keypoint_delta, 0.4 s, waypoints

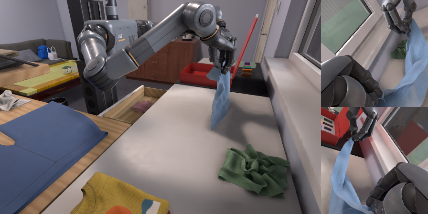R 217 183 646, 11 99 6, 87 -13 48, 0, tips 15 52 118, 24 52 123, 6 58 126, -13 50 121. L 298 179 842, 5 99 -14, -42 15 89, 0, tips 16 -51 119, 24 -56 124, 6 -58 125, -13 -52 121. Base. Camera 1199, 0 47 88, 100 0 0

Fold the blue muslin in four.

R527479509506501500507500497t506520489i499483492m500486493r500500500 L531480512502500499502500499t505478487i499518492m500511494r500499500 B500500500
